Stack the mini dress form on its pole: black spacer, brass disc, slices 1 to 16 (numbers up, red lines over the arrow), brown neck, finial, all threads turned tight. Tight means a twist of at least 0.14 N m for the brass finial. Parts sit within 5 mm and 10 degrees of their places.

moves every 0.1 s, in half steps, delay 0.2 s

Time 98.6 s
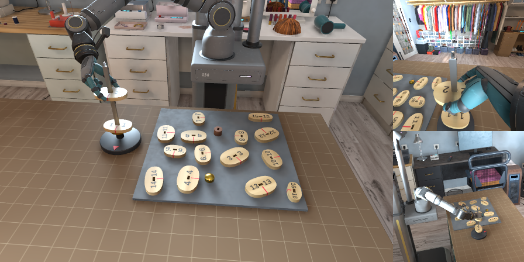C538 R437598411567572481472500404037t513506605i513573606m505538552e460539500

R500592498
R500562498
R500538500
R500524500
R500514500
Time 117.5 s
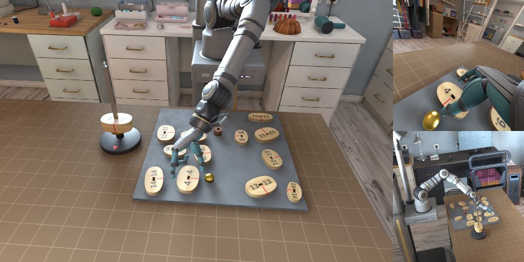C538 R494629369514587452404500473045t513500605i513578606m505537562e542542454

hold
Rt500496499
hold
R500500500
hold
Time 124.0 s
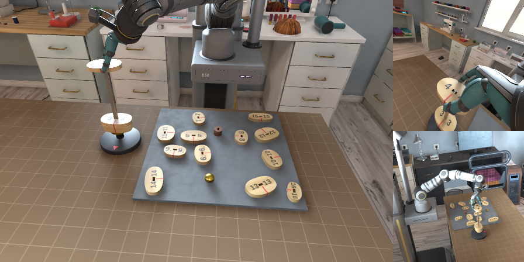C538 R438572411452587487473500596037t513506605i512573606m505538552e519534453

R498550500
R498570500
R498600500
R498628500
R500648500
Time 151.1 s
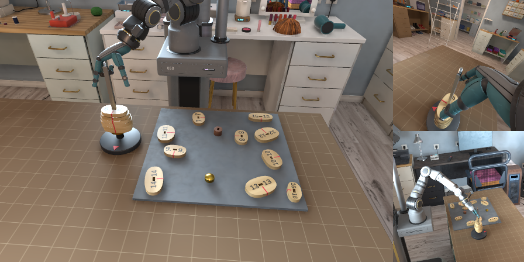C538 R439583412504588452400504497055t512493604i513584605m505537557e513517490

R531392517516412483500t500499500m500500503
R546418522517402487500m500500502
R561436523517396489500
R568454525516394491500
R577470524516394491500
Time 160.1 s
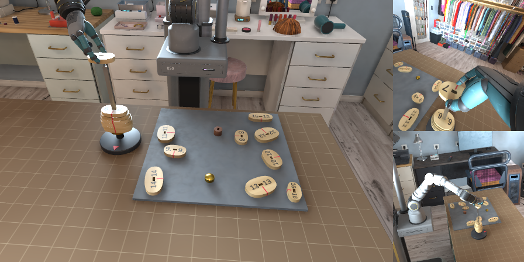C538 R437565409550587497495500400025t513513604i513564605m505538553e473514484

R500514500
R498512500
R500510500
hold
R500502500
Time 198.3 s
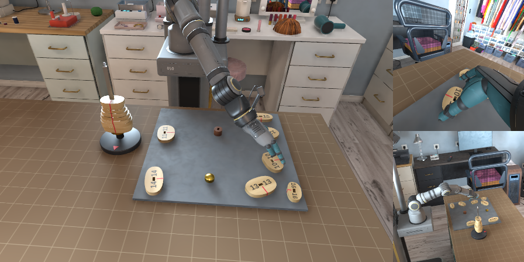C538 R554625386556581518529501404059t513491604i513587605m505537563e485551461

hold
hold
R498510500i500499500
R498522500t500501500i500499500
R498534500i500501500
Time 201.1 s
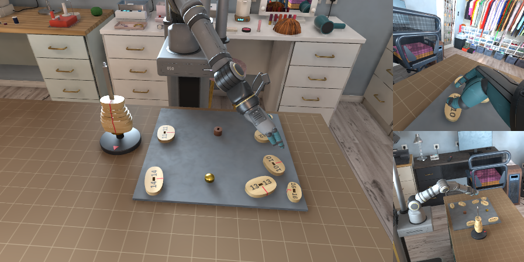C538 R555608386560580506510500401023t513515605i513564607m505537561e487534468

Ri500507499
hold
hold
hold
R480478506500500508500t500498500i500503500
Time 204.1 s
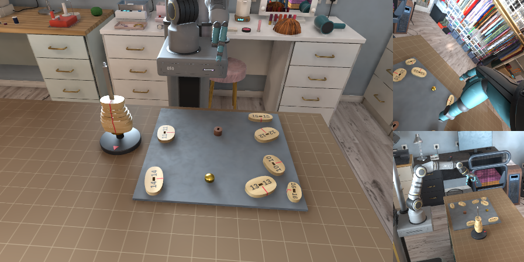C538 R511557399500600500495500400058t513491604i512586604m505537562e495503503

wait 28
R511522494501496494500t500499500i500502500
R527546487503492486500
R547580479503488478500
R559604472504484472500
R568620469503482468500
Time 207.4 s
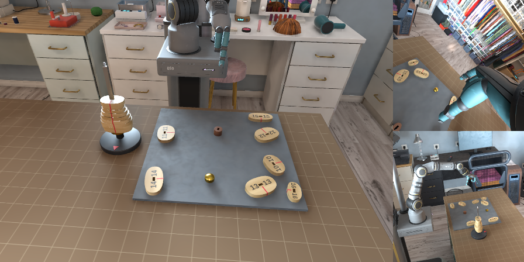C538 R515562398505600501498501400060t512490604i512589604m505537562e496504500

R572626468505482466500
R575630467504482464500
R575630467504482464500
R575630467504480462500
R575630467504480462500
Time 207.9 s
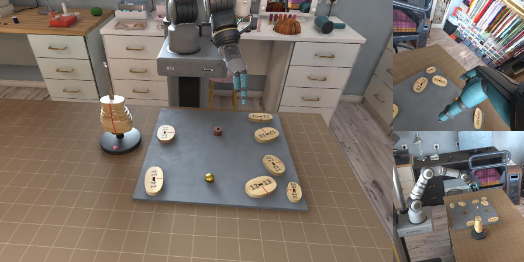C538 R529586393525597506511504401060t512490604i512588604m505537562e496512487

R575630465504480462500
R577628465504482464500
R577628465504482464500
R575624467504482464500
R563612471503484468500
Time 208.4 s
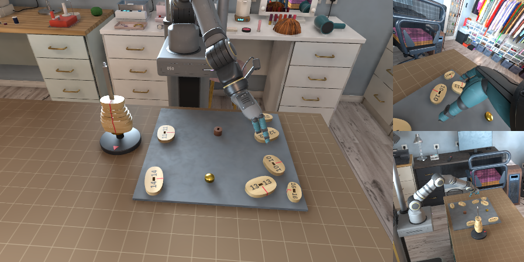C538 R545610387544589514524503403060t512490604i512588604m505537562e490531469

R550590476501488474500
R532560484500492482500
hold
hold
hold
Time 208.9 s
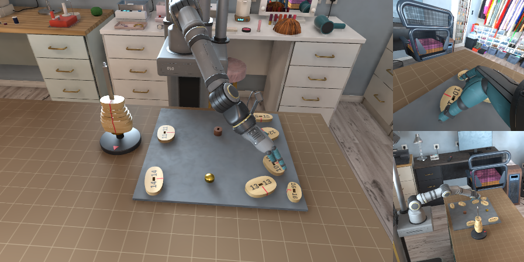C538 R555626383556580520533500405060t512490604i512588604m505537562e490554461

hold
hold
R498510500t500502501i500498501
R498522500t500508502i500493502m500500499
R498532500t500502501i500498501m500499500
R498536502t500499500i500501500
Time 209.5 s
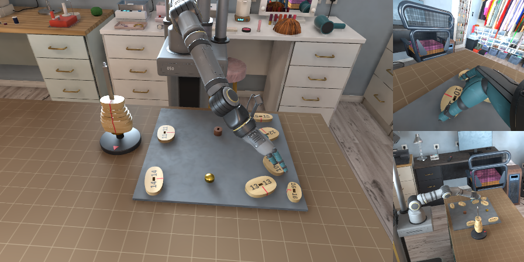C538 R555627382557580520533500406058t513492604i512587604m505537562e489556461

R500526502m500500501
R500516502500502500500
Rt500499500
hold
hold
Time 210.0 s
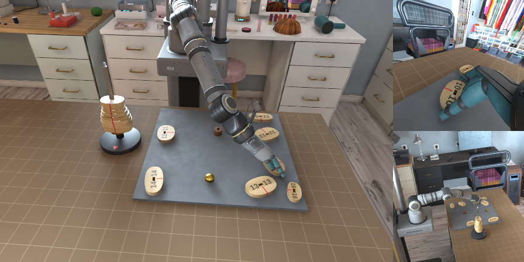C538 R555633382557580519532500405056t513492604i512586605m505537563e490559461

R498498500
hold
hold
hold
R498496500
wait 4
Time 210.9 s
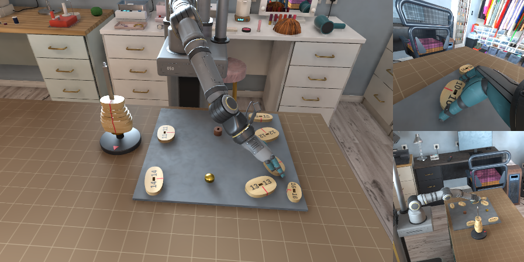C538 R555633382557580519532500405057t512492604i512586605m505537563e490559461

R500500500t500505501i500495501
R500502500t500511501
Ri500496500
Rt500503501i500502500
Rt500506501i500495501m500500498
R498498500t500512502i501487502m500500497
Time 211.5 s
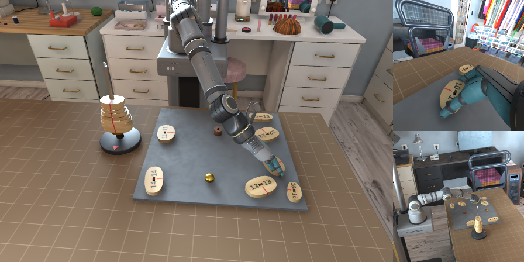C538 R555633382557580519532500405050t513496605i513581606m505537563e490559461

R498480502t500515502i501485502
R498458502500502500500t500516502i500486501m500500497
R498420502500512500500t500517502i499489501
R498390502502522500500i499492500m500500497
R497364503500534500500t500510499i500496498
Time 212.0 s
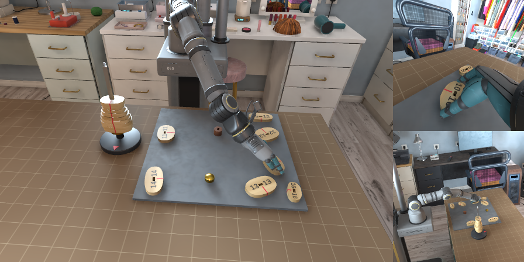C538 R555630382557580519532500405036t513504606i514568608m505537559e489555461

R499350506500540500500t500499497i500502497m500500505
R499360506500540500500t500491498i500511497m500500503
R497400503t500488498i500515498m500500504
hold
Rt500496500i500505500
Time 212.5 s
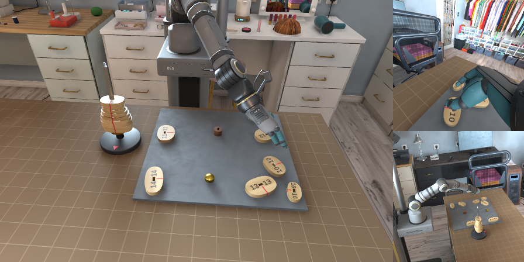C538 R555605383560580506511500401031t513509605i513569606m505537561e492532469

hold
hold
R496496501t500499500
R484482507501502506500t500494500i500506500
R467464513499502514500t500490499i500509499
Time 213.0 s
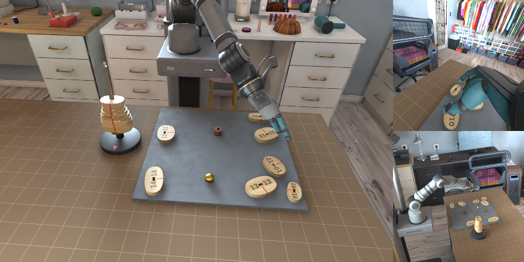C538 R555601383560580504506500400041t513502605i513576606m505536562e492530470

R446440523499504524500t500491499i500509499
R426420529499506533500
R415408535500506537500
R408402538500508539500
R404398537501508541500
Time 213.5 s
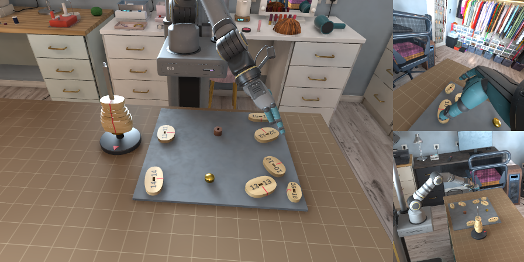C538 R547593386550586502505500400057t513492604i513587604m505536562e496519479

R404398537501508543500
R404398537501508543500
R406400537501508543500
R406402537501508541500
R408406538501508541500
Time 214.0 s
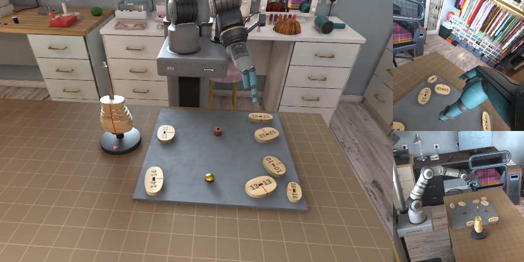C538 R531576392529596501500500400057t513492604i513587605m505536562e498510491

R420416532501506535500
R435434525500504529500
R458456516500502518500
hold
R491490502501502506500
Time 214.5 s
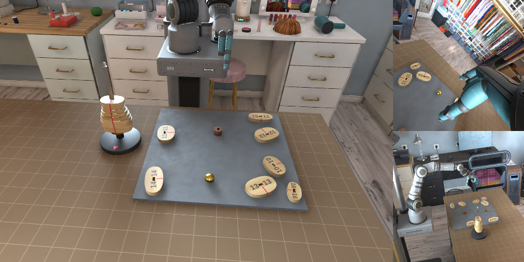C538 R513559399504600500496500400057t513492604i513587605m505536562e496504502

hold
hold
hold
R511522494499508496500t500506501i500497501
R527548487496516489500t500508501i500492501
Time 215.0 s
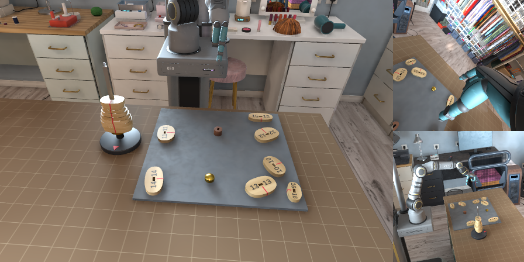C538 R511557400500600500495500400057t513492604i513587605m505536562e496503503

R549580480493528484500
R563604474490536479500t500505500
R574618471487542475500i500497500
R576626469487544475500t500504500i500497500
R580626470485544472500t500501500i500499500
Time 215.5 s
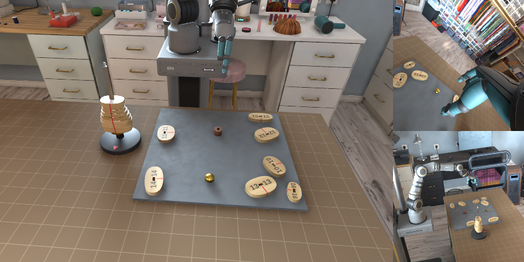C538 R519568397507600496481498402045t513501605i513579606m505536562e502507499

R580628470487544475500t500504500i500497500
R580626470485546472500t500499500i499500500
R580628470487546475500
R580628470485546472500
R580628470485546474500
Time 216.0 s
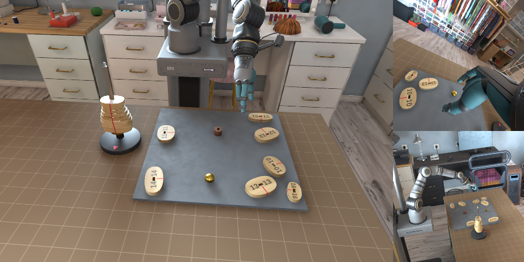C538 R534593390521596484452496412041t513503605i513576606m505536562e520521492

R578628470485546474500
R576626471485544476500
R564614477486538479500
R550594484487530483500
R530562492490520490500
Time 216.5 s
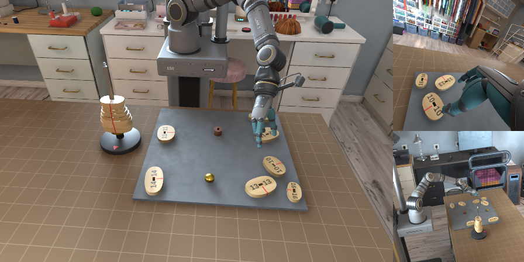C538 R550616384529590468428498430042t513502605i512577606m505536562e534546488

R515534495
hold
hold
hold
hold
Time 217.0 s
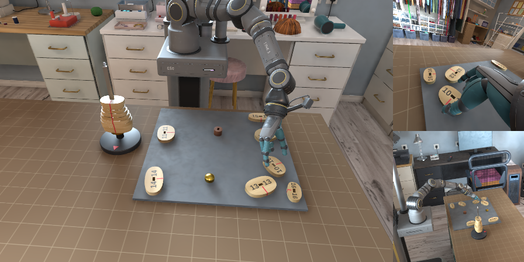C538 R555626382530587460421499439042t513502605i512577606m505536562e536557487

R498510502t500501500i501499500
R498522502t500502500i501498500
R498532502t500508500i501493500m500500498
R498534500t500501500i499500500m500500501
R498526500t500507500i500494500m500500499
Rt500497500i500503500m500500501
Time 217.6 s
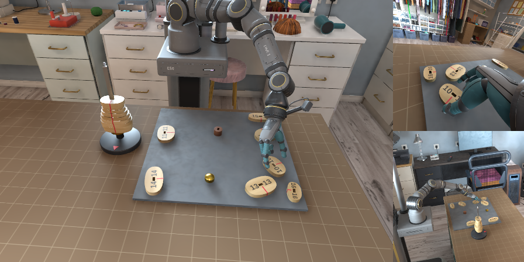C538 R555630382530587460421499439036t513506605i513572606m505537561e536559486

hold
hold
hold
hold
R498502500t500501500i500499500
Rt500507500i500494500
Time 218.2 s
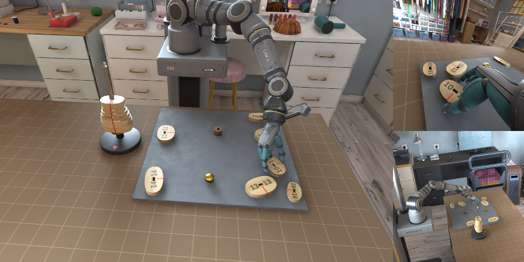C538 R555632382530587460421499439039t513504605i513575606m505536562e536561486

R498504500t500511500i500490500
Ri500490500
R500500500t500502500i500498500
R500496500t500507499i500492499m500500498
R498480502t500514498i501486498m500500497
R491458504500504498500
R464436515500516498500t501518497i502483497m500500497
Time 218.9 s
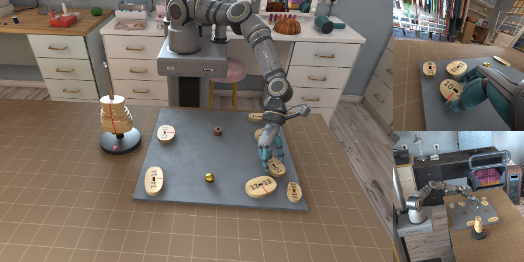C538 R555633382530587460421499439030t513510605i513569606m505537561e536561486

R433424529500532500500
R403420541500546500500m500500497
R387416550500554500500
R378416554502560500500
R374416555502562500500m500500498
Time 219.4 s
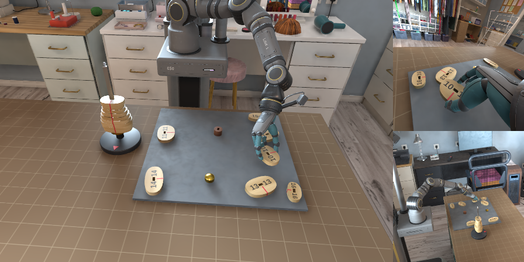C538 R548623385526586457414500449029t513511604i513568605m505537557e538552490

R371418557502564500500
R372416555500564500500
R370416554500564502500m500501498
R372416555500562502500
R370416554502562502500
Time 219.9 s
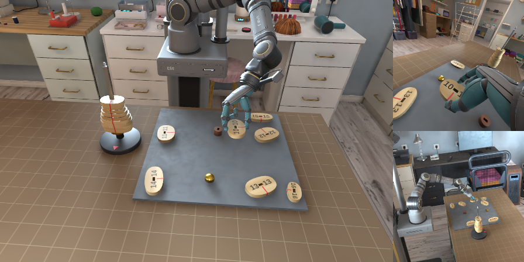C538 R522606396506586450401501489029t513511604i513568605m505537555e538538498

R372416555502562500500
R372416553502564500500
R372416553500564500500
R370416552500564500500
R370416552500564502500
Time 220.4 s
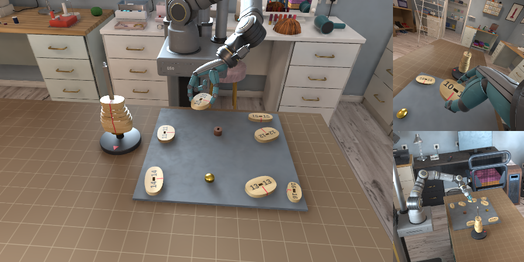C538 R498590406486587452404500529029t513511604i513568605m505538553e534531499

R370416552502564502500
R371416550502564502500
R371416550502562500500
R369420550500562500500
R366430553500562500500
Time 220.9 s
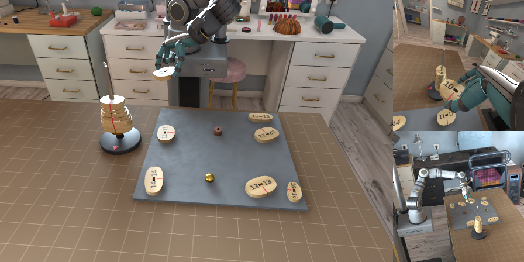C538 R473574416467586462424500565029t513511604i513568605m505538553e527526494

R362444555500564500500
R357464556500564500500
R359484556500562500500
R373500549500554500500t503517497
R395508541502544500500
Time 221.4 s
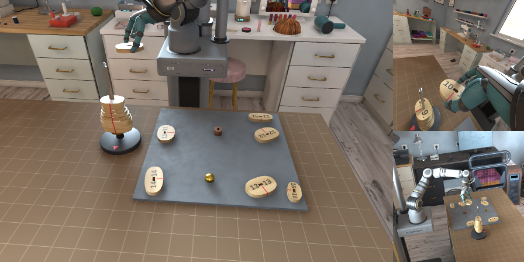C538 R447563427455587478456500590029t513511604i513568605m505538553e516525483

R431508526
R462504514500514502500
hold
hold
hold
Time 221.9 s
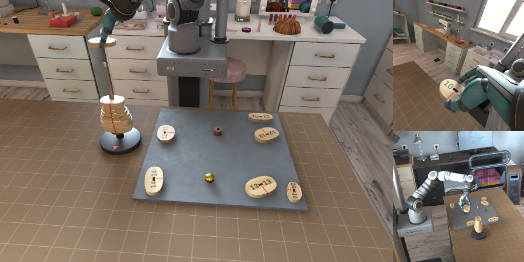C538 R431564433451587489478500598029t514511604i513568605m505538553e508528477

Rt500517498
hold
hold
R500502500
hold
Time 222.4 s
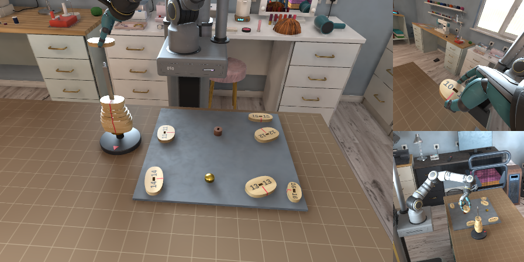C538 R431564433451586489478500598030t513511605i513568605m505538553e508528477

hold
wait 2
B501504500
B505514499
B510528499
B516542499
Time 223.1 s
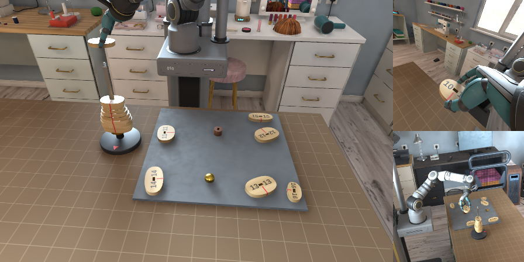C538 R431564433451586489478500598030t513511605i513568605m505538553e510528476

B519552498
B521557498
B520556498
B518550498
B514539498
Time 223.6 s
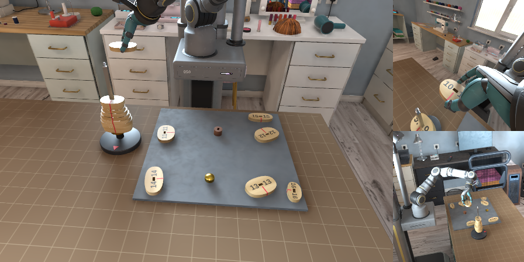C538 R454564424451586489479500598030t513511605i513568605m505538553e534528465

B509525499
hold
hold
hold
hold
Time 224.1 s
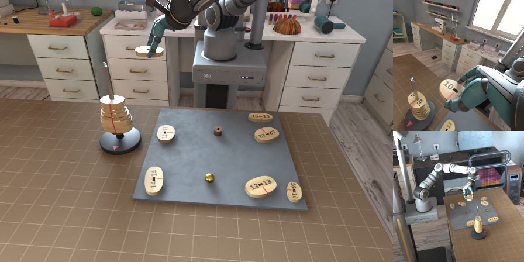C538 R467564418451586489479500598030t513511605i513568605m505538553e544528461

hold
hold
hold
R471490500
R443482500
R402484500
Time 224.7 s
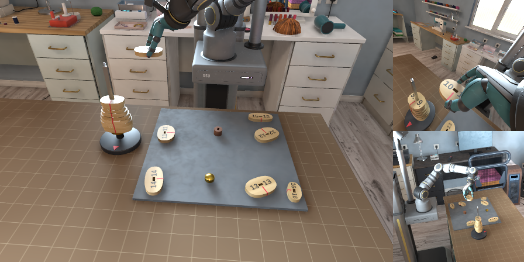C538 R467564418451586489479500598030t513511605i513568605m505538553e544528461

R376494498
R376506498
R392512500
R426512501500500500500
hold
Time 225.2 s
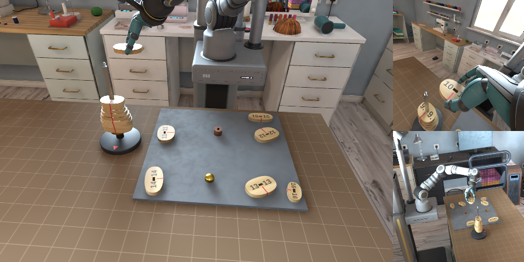C538 R449563418451587490480500598030t513511605i513568605m505538553e530530455

hold
hold
hold
hold
R494500482
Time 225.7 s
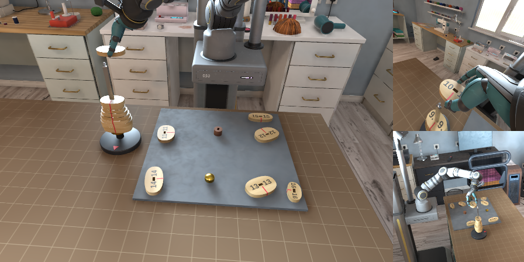C538 R442564418451587490480500598030t513511605i513568605m505538553e527531454

R487504467500504500500
R480506451
R478510450500506500500
R483510464
R490512479
R496512491
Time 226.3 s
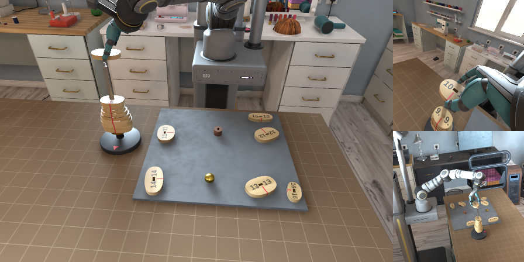C538 R439565411451587491482500598030t513511605i513568605m505538553e517537450

R498512498
R500514500
R500514500
hold
hold
